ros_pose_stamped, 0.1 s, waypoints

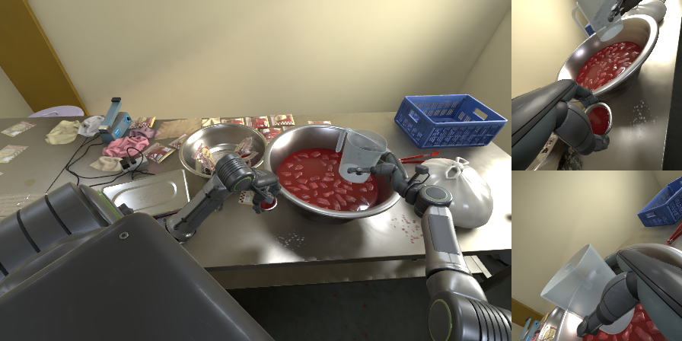R 800 200 300, -17 96 -21, 98 17 0, 106, tips 17 -10 148, 25 115 149, 5 113 150, -15 112 145, -33 107 130. L 504 359 212, 0 0 -100, -100 -8 0, 54, tips 17 -19 148, 29 -91 149, 8 -91 149, -12 -51 66, -26 -50 60. Camera 118 58 830, 54 48 -69, 66 -75 0
right_pose: {position: {x: 0.7996, y: 0.2003, z: 0.2997}, orientation: {x: -0.499, y: -0.595, z: -0.405, w: 0.482}}
right_gripper: {position: 0.1057}
right_thumb: {thumb_x: 0.0175, thumb_y: -0.0099, thumb_z: 0.1476}
right_index: {index_x: 0.0246, index_y: 0.1146, index_z: 0.1486}
right_middle: {middle_x: 0.0046, middle_y: 0.1127, middle_z: 0.1495}
right_ring: {ring_x: -0.0146, ring_y: 0.1116, ring_z: 0.1453}
right_little: {little_x: -0.0328, little_y: 0.1070, little_z: 0.1297}
left_pose: {position: {x: 0.5040, y: 0.3590, z: 0.2123}, orientation: {x: -0.735, y: 0.678, z: 0.000, w: 0.003}}
left_gripper: {position: 0.0541}
left_thumb: {thumb_x: 0.0172, thumb_y: -0.0194, thumb_z: 0.1480}
left_index: {index_x: 0.0288, index_y: -0.0914, index_z: 0.1492}
left_middle: {middle_x: 0.0077, middle_y: -0.0913, middle_z: 0.1492}
left_ring: {ring_x: -0.0123, ring_y: -0.0514, ring_z: 0.0663}
left_little: {little_x: -0.0263, little_y: -0.0501, little_z: 0.0601}

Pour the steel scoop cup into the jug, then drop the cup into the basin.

right_pose: {position: {x: 0.8003, y: 0.1999, z: 0.2997}, orientation: {x: -0.503, y: -0.595, z: -0.404, w: 0.479}}
right_gripper: {position: 0.0902}
right_thumb: {thumb_x: 0.0149, thumb_y: 0.0172, thumb_z: 0.1516}
right_index: {index_x: 0.0246, index_y: 0.0962, index_z: 0.1504}
right_middle: {middle_x: 0.0053, middle_y: 0.0994, middle_z: 0.1490}
right_ring: {ring_x: -0.0136, ring_y: 0.1076, ring_z: 0.1452}
right_little: {little_x: -0.0326, little_y: 0.1060, little_z: 0.1303}
left_pose: {position: {x: 0.5373, y: 0.3603, z: 0.2768}, orientation: {x: -0.682, y: 0.732, z: 0.000, w: 0.002}}
left_gripper: {position: 0.0399}
left_thumb: {thumb_x: 0.0188, thumb_y: -0.0391, thumb_z: 0.1449}
left_index: {index_x: 0.0274, index_y: -0.0828, index_z: 0.1476}
left_middle: {middle_x: 0.0076, middle_y: -0.0816, middle_z: 0.1469}
left_ring: {ring_x: -0.0126, ring_y: -0.0517, ring_z: 0.0661}
left_little: {little_x: -0.0252, little_y: -0.0490, little_z: 0.0613}
